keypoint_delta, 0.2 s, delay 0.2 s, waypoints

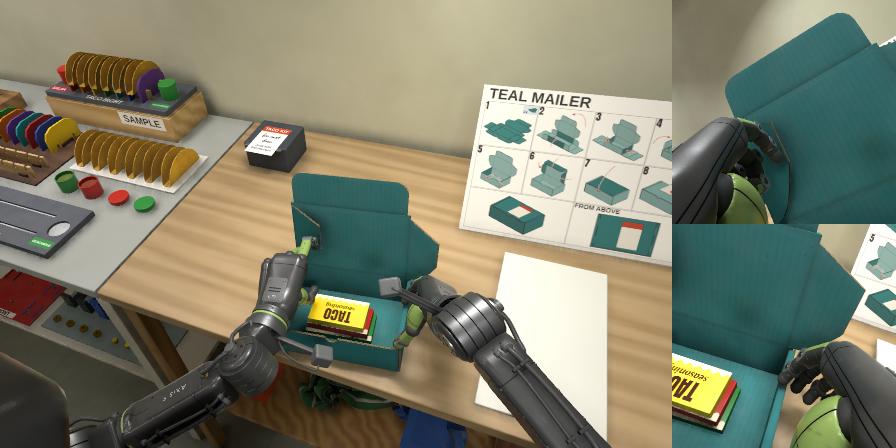R 68 658 447, -39 91 13, 32 0 95, 67, tips 16 4 124, 23 86 125, 4 87 125, -13 81 122, -27 84 109. L -82 625 539, 31 61 73, -7 78 -62, 41, tips 16 -9 118, 16 -85 119, 6 -44 74, -10 -40 66, -21 -39 60. Base. Camera 1580, -5 69 72, 100 7 0

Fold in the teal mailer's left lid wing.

R500511500500497499499503490t499501500i498500500m500500500r500500500l500500500 L456484466500503497500497503t500500500i499499500m500500500r500500501l501500500 B500500500
